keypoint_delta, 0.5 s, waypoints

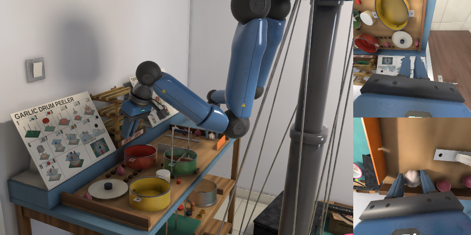R 211 661 1781, 0 100 0, -99 0 16, 44. L -149 385 1047, -32 92 23, -60 0 -80, 14. Base. Camera 1480, 1 30 95, 100 -3 0

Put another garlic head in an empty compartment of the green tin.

R500484498489500501510500498 L500500500 B500500500
